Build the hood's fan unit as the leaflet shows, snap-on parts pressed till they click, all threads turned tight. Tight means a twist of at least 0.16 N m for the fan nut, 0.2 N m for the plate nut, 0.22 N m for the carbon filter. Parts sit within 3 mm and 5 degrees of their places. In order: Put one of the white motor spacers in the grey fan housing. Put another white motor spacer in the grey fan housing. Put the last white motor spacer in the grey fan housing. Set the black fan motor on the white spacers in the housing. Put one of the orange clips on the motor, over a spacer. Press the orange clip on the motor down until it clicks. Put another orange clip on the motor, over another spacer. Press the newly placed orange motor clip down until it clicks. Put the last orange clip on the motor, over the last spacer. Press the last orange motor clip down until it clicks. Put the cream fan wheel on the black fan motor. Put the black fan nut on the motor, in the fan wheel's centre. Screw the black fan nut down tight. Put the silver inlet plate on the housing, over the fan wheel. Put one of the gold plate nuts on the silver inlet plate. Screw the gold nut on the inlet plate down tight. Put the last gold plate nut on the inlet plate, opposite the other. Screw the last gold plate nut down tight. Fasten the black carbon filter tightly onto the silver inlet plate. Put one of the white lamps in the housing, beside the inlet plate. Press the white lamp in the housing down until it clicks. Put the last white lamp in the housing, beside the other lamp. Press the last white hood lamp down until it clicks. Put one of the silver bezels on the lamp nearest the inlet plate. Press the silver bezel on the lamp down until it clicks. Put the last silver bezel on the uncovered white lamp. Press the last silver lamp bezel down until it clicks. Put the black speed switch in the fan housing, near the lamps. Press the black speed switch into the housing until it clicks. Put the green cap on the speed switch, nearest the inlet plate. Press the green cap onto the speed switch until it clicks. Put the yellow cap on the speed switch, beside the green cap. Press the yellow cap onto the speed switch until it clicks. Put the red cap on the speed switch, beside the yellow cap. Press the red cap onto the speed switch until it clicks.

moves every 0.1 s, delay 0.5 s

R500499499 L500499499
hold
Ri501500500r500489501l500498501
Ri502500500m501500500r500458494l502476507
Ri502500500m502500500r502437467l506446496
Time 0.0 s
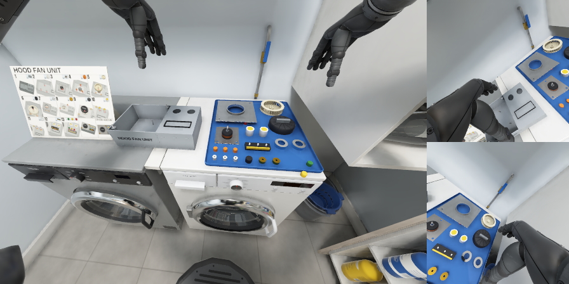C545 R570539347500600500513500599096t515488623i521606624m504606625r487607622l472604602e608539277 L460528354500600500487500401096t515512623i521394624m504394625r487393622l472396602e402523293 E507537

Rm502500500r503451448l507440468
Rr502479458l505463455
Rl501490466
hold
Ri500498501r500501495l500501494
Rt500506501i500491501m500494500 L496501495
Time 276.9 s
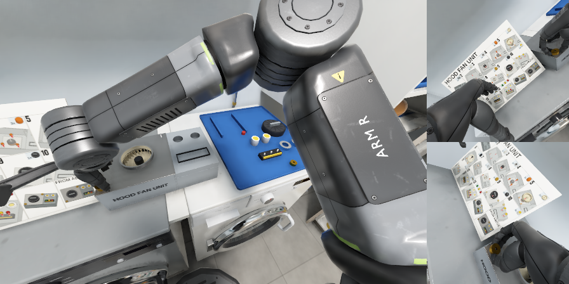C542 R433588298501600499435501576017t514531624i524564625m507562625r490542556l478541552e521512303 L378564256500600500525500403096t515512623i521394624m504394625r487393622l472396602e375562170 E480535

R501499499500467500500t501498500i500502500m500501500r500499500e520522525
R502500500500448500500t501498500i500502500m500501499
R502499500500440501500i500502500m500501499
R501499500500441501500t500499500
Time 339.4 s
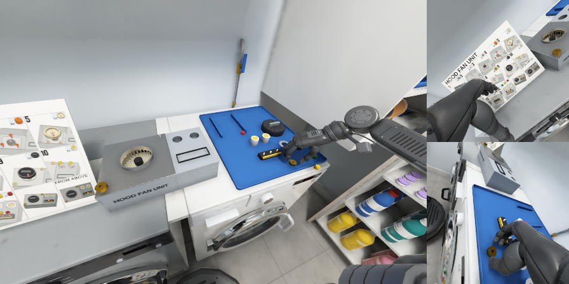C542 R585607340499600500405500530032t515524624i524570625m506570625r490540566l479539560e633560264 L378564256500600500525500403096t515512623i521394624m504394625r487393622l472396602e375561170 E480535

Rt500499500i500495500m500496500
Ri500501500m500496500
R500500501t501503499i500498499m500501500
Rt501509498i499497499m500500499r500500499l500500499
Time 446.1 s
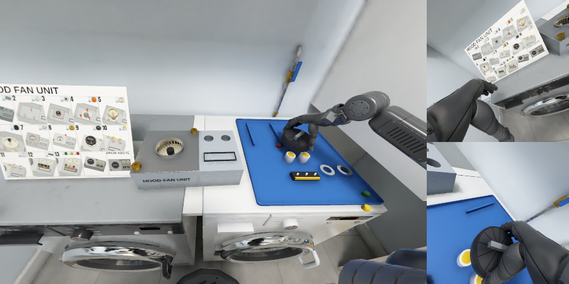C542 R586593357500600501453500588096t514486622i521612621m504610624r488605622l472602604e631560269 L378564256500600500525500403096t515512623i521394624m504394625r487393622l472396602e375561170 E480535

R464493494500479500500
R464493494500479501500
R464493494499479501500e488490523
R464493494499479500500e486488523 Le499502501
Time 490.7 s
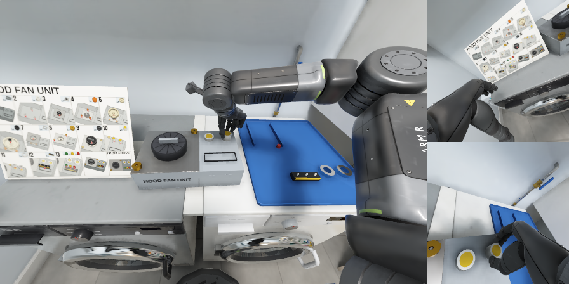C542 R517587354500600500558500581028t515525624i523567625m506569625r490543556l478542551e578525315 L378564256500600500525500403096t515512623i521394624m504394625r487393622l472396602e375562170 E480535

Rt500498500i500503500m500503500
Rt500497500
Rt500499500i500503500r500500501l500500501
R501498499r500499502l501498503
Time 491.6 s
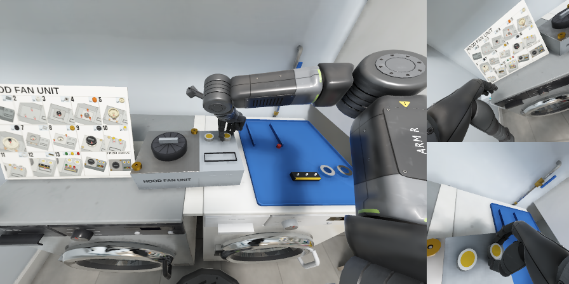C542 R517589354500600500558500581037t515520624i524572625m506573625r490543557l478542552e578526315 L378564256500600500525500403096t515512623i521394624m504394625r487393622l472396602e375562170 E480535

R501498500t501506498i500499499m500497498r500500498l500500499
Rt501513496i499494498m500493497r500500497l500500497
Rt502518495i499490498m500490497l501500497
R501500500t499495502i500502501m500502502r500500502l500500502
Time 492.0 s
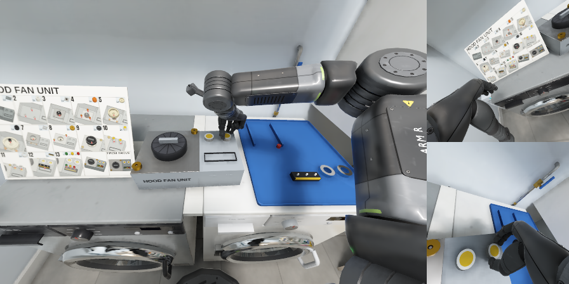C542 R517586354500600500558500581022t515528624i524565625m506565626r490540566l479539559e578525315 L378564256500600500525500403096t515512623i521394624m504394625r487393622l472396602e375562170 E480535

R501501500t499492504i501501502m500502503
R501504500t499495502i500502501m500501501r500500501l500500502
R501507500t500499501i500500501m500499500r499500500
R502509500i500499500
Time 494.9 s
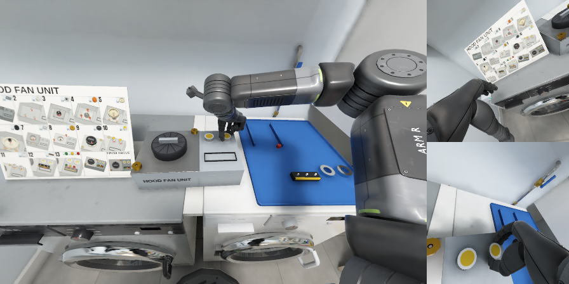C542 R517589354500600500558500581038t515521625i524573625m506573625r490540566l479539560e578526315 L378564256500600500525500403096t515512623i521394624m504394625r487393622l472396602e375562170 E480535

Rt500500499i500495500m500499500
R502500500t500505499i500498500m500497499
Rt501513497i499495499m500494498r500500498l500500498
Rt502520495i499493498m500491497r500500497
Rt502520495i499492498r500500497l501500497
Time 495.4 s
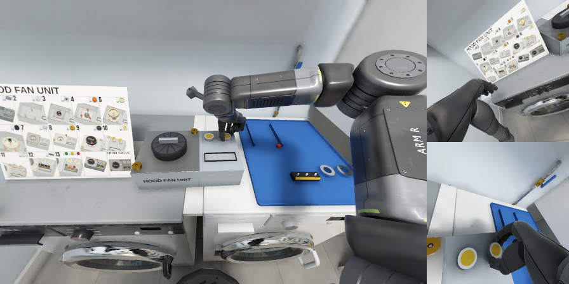C542 R517589354500600500558500581031t515523625i524568626m506569626r490540566l479539560e578526315 L378564256500600500525500403096t515512623i521394624m504394625r487393622l472396602e375562170 E480535

R501499500t501520495i499491498m499491497r500500497
R501497500r500500497l501500498
R501496500i498491497r500500497l500500498
Rr500500497l500500498
hold
Rr500501497l500501498
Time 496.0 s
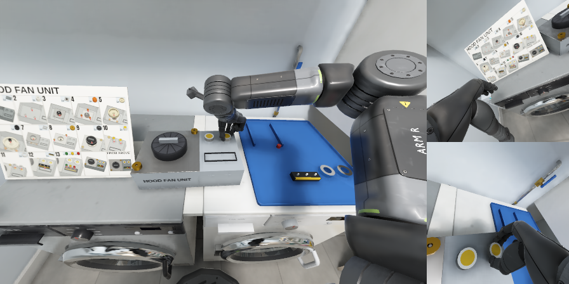C542 R517589354500600500558500581028t515525624i524568626m506568625r490540563l479539557e578526315 L378564256500600500525500403096t515512623i521394624m504394625r487393622l472396602e375562170 E480535

hold
Rt501515496i499493498m500493497l500500499
Rt500505499i500498499m500498499r500500501l500499501
R502498500t500499500i500501500m500501500
Rt500499500i500501500m500501500r500499501
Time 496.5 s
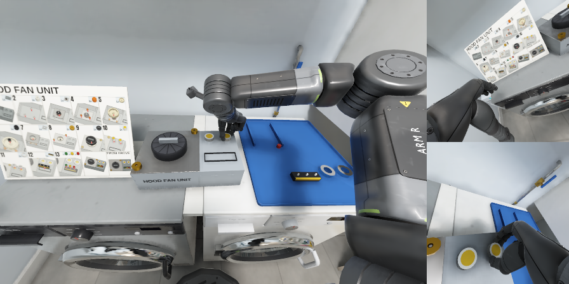C542 R517589354500600500558500581028t515525625i523568625m506568625r490540559l479539554e578526315 L378564256500600500525500403096t515512623i521394624m504394625r487393622l472396602e375562170 E480535

Rt500499500i500502500m500502500
Rt500499500i500503500m500503500
Rt500495500i500505500m500505500r500500501l501500501
Rr500500503l500500503
Rt500498500r500500503l500500503
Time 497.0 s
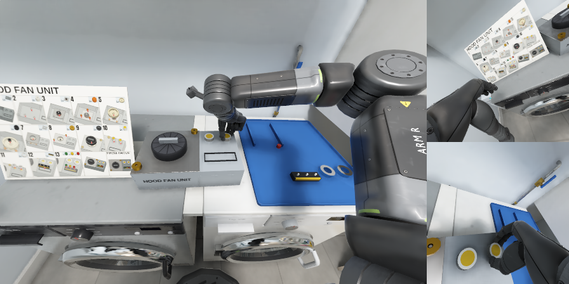C542 R517589354500600500558500581031t515523625i524569625m506569626r490540559l478539554e578526315 L378564256500600500525500403096t515512623i521394624m504394625r487393622l472396602e375562170 E480535

Rl500500503
R501495499r500500502
R501488499r500500502l501500502
R501482500r500500502
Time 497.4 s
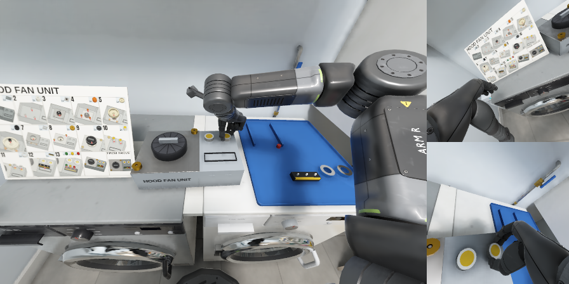C542 R517588354500600500558500581040t515519625i524574625m506574626r491540560l479539555e578526315 L378564256500600500525500403096t515512623i521394624m504394625r487393622l472396602e375562170 E480535

R501480500r500500502l500500502
R501484500l500500501
Rr500501501
R501497500r500501501
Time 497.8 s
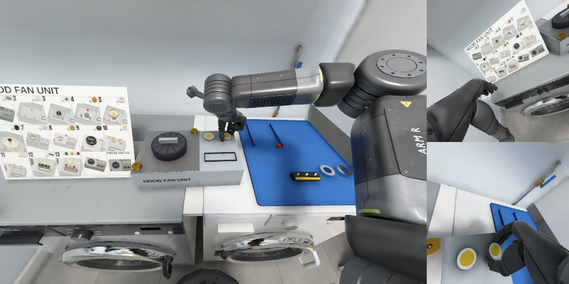C542 R517588354500600500558500581041t515519625i524574625m506575626r490540563l478539558e578525315 L378564256500600500525500403096t515512623i521394624m504394625r487393622l472396602e375562170 E480535

R501499500
hold
B500500499
B500503490
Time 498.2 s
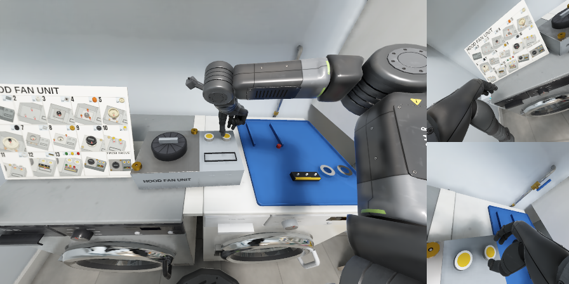C542 R517581354500600500558500581041t515519625i524574625m506575626r491540565l479539560e578523314 L378564256500600500525500403096t515512623i521394624m504394625r487393622l472396602e375562170 E480535

B501509475
B501515456
B502520443
B502523434
B502524432
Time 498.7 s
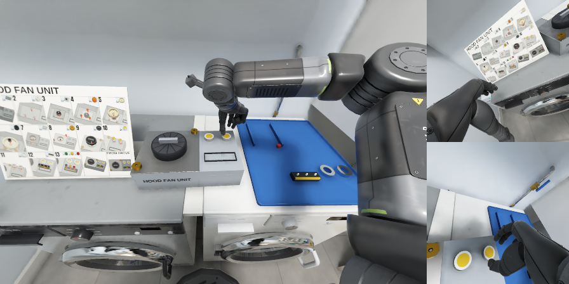C542 R517581354500600500558500581041t515519625i524574625m506575626r491540566l479539560e578523314 L378564256500600500525500403096t515512623i521394624m504394625r487393622l472396602e375562170 E480535

B502521437
B502518447
B501513462
B500506482
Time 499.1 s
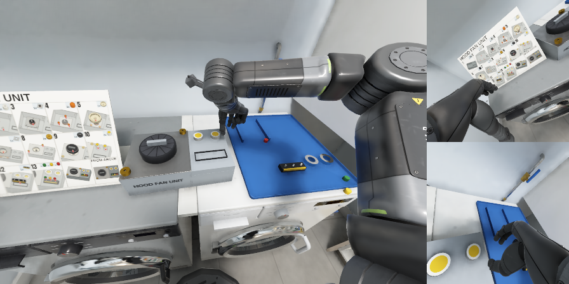C542 R517581354500600500558500581041t515519625i524574625m506575626r491540566l479539560e578523314 L378564256500600500525500403096t515512623i521394624m504394625r487393622l472396602e375562170 E480535

hold
hold
hold
hold
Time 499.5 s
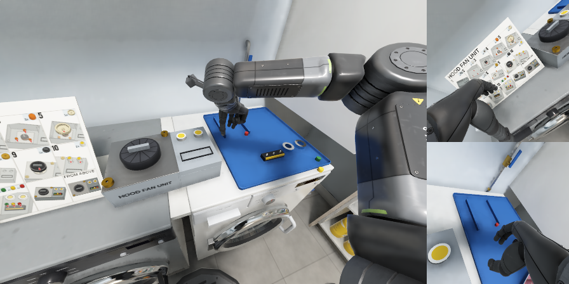C542 R517581354500600500558500581041t515519625i524574625m506575626r491540566l479539560e579523314 L378565256500600500525500403096t515512623i521394624m504394625r487393622l472396602e375562170 E480535

hold
hold
hold
hold
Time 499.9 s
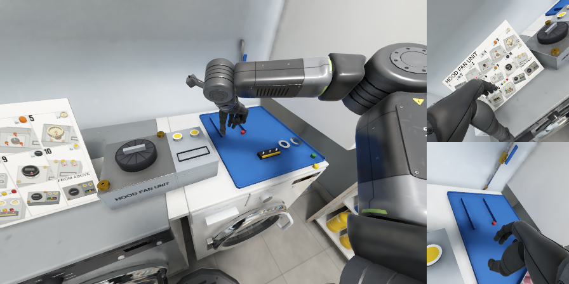C542 R517581354500600500558500581041t515519625i524574625m506575626r491540566l479539560e578523314 L378564256500600500525500403096t515512623i521394624m504394625r487393622l472396602e375562170 E480535

R502494500
R503489500t500498500i500502500m500502500
R509489501500499500500t500492500i500508500m500507500
R516496503500498500500t500491500i500509500m500509500
R527504506500497500500
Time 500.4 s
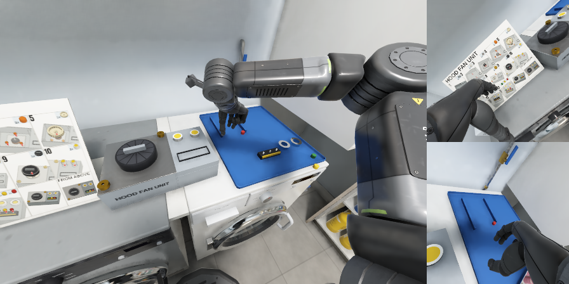C542 R517581354500600500558500581041t515519625i524574625m506575626r491540566l479539560e578523314 L378564256500600500525500403096t515512623i521394624m504394625r487393622l472396602e375562170 E480535

R537510508500495500500
R547514510500494500500e544517485
R553517510500493500500e548520480
R556517511500493501500e549524476
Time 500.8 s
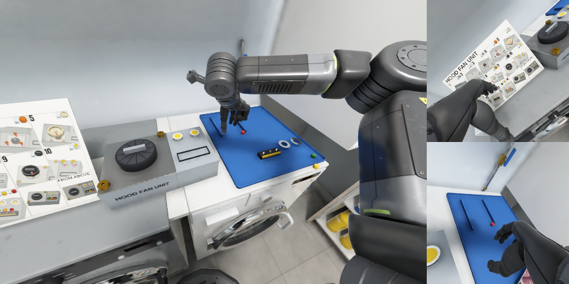C542 R520578354500600500557500582054t514513625i524581625m506581626r491540566l479539560e581523313 L378565256500600500525500403096t515512623i521394624m504394625r487393622l472396602e375562170 E480535

R556517511500493500500e548526473
R556517511501493500500
R555517511501493500500
R555518511500493500500
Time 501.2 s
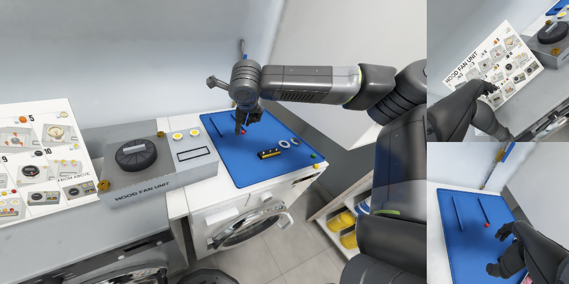C542 R536583358500600500551500586059t515510625i524583625m506584626r491540566l479539560e596529307 L378564256500600500525500403096t515512623i521394624m504394625r487393622l472396602e375562170 E480535

R555518512500493500500
R553517511500493500500
R549515511501494500500
R540512509501495500500
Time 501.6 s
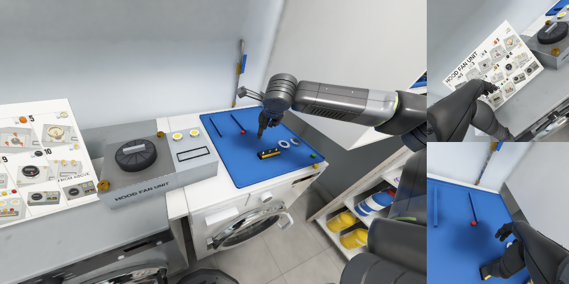C542 R557590362500600500542500591059t515510625i524584625m506584626r491540566l479539560e613540297 L378564256500600500525500403096t515512623i521394624m504394625r487393622l472396602e375562170 E480535

R528510506501496500500
R516508503
R507508502
R502506501
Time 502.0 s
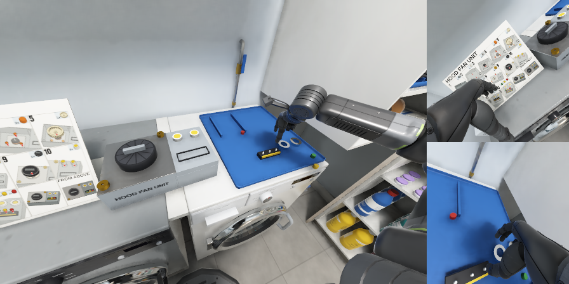C542 R577597366500600500533501594059t515510625i524584625m506584626r491540566l479539560e624551285 L378564256500600500525500403096t515512623i521394624m504394625r487393622l472396602e375562170 E480535

R500504500
R500502500
hold
hold
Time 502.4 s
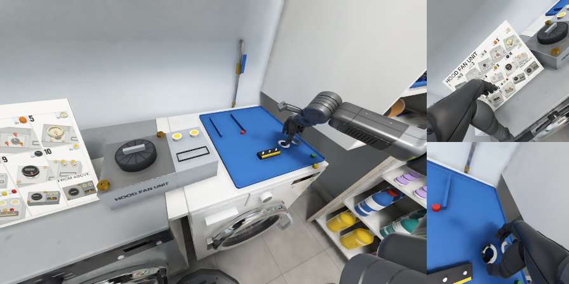C542 R585601368499600500530500595059t515510625i524584625m506584626r491540566l479539560e626555281 L378564256500600500525500403096t515512623i521394624m504394625r487393622l472396602e375562170 E480535

hold
hold
hold
R499499500
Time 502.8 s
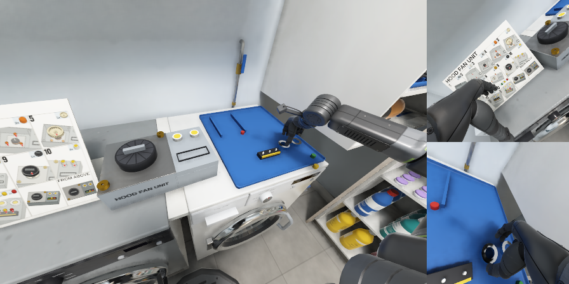C542 R585602368499600500530500595059t515510625i524584625m506584626r491540566l479539560e626555281 L378564256500600500525500403096t515512623i521394624m504394625r487393622l472396602e375562170 E480535

hold
hold
R499499501
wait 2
R501505499
R502510499
R502516499
R501516500
R500515500
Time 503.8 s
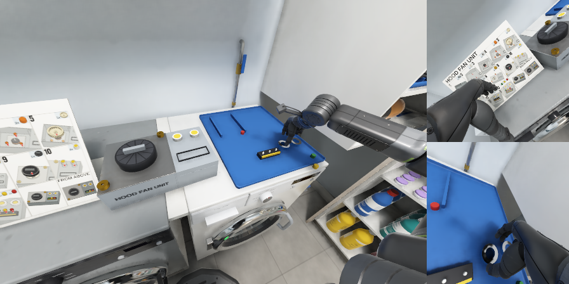C542 R585602368499600500530500595059t515510625i524584625m506584626r491540566l479539560e626555281 L378564256500600500525500403096t515512623i521394624m504394625r487393622l472396602e375562170 E480535

R500510500t500503500i500497500m500497500
R499506500t500505500i500495500m500495500
R499504500i500495500m500495500
Rt500504500i500495500m500495500
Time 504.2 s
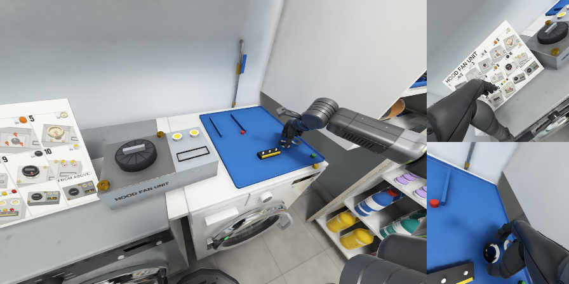C542 R586607368500600500530500595059t515510625i524584625m506584626r491540566l479539560e626556281 L378564256500600500525500403096t515512623i521394624m504394625r487393622l472396602e375562170 E480535

Rt500504500i500495500m500495500
Rt500504500i500495500m500494500
Rt500499500i500495500m500499500
Rt501504499i500499500m500499499
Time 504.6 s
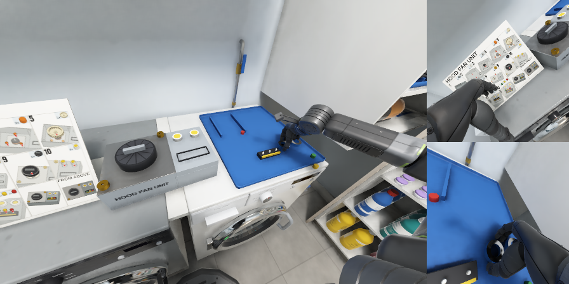C542 R586610368500600500530500595052t515513625i524580625m506580626r491540566l479539560e626556281 L378564256500600500525500403096t515512623i521394624m504394625r487393622l472396602e375562170 E480535

Rt501509499i500499500m500497499r499500498l500500498
Rt501511499i500498500m500496499r500500497l501500497
Rt500510499i499496499m500494499r500500497
Ri499494499r500500497l501501497
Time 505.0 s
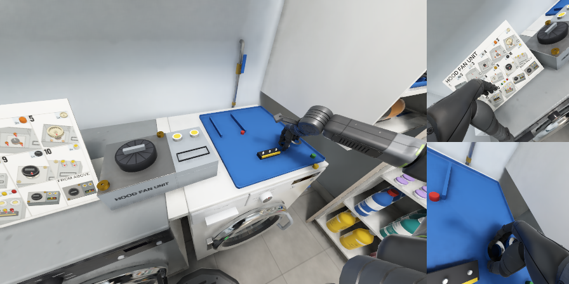C542 R586611368500600500530500595045t515515625i524575625m506575626r491540566l479539560e626556281 L378564256500600500525500403096t515512623i521394624m504394625r487393622l472396602e375562170 E480535

R500496500r500500497
R499490500i500495499r500500497l500500498
R494484499r500500497l500500498
R487482498
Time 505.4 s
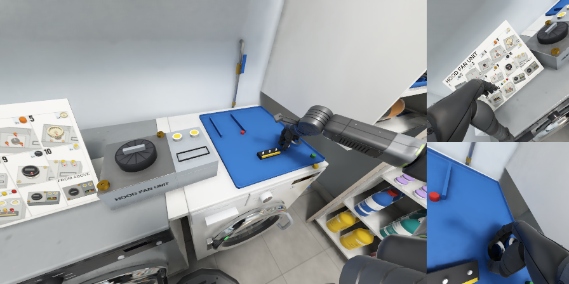C542 R586611368500600500530500595044t515517625i524575626m506576625r490540563l479539557e626556281 L378564256500600500525500403096t515512623i521394624m504394625r487393622l472396602e375562170 E480535

R475481497r500501497l500501498
R463478495
R453474494
R447471493r499501499l500501499e479476527
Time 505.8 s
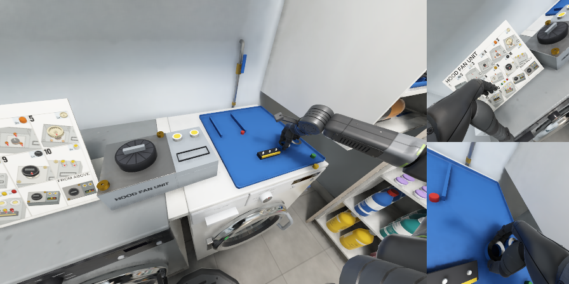C542 R585608368499600500530500595043t515517625i524574625m506575626r490540560l479540554e626556281 L378564256500600500525500403096t515512623i521394624m504394625r487393622l472396602e375562170 E480535

R445470493499499500500e475472529
R445470492e472470528
R446471492r500502499e468471528
R444473492e465471527
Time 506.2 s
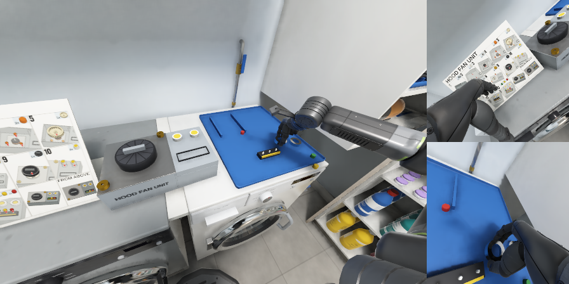C542 R572599366499600501530500595043t515517625i524574625m506575626r491541557l479541552e623552287 L378564256500600500525500403096t515512623i521394624m504394625r487393622l472396602e375562170 E480535

R443476491e460473527
R441480491e456474526
R441483491e454475523
R440487491
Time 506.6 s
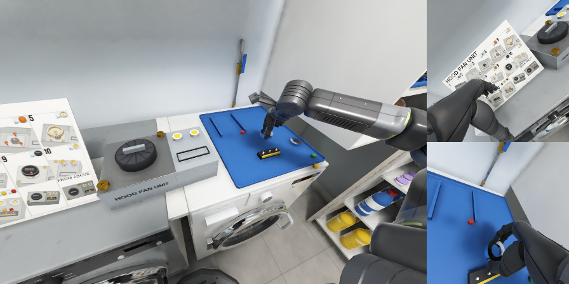C542 R554589363500600500529500596043t515517625i524574625m506575626r490542556l478542551e612540298 L378564256500600500525500403096t515512623i521394624m504394625r487393622l472396602e375562170 E480535

R440491491
R440495491
R439498491e443488515
R440502491e442491512
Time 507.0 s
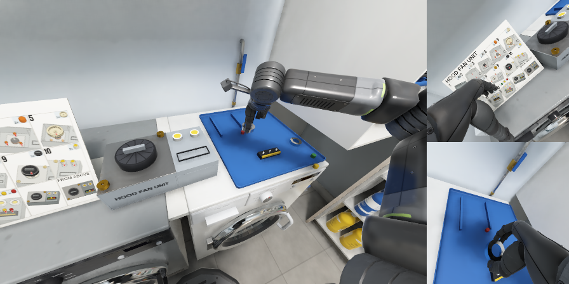C542 R532581360500600500530500596043t515517625i524574625m506575626r490543556l478542551e596530308 L378564256500600500525500403096t515512623i521394624m504394625r487393622l472396602e375562170 E480535

R440503491e440494509
R440505491e441498506
R445504491
R452504492
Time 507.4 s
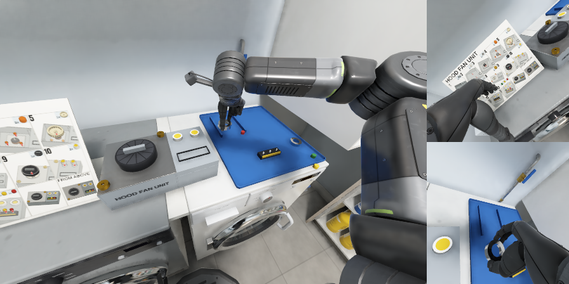C542 R508578357500600500530500596043t515517625i524574625m506575626r490543556l478542551e575524315 L378564256500600500525500403096t515512623i521394624m504394625r487393622l472396602e375562170 E480535

R464504494
R477507496
R489509498
R496509499
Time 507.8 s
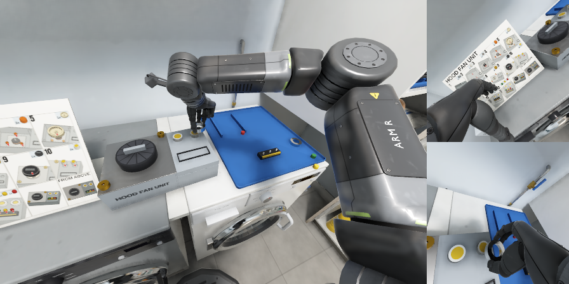C542 R485579354500600500530500596043t515517625i524574625m506575626r490543556l478542551e553523318 L378565256500600500525500403096t515512623i521394624m504394625r487393622l472396602e375562170 E480535

R500507500
R501505499
R502503499
hold
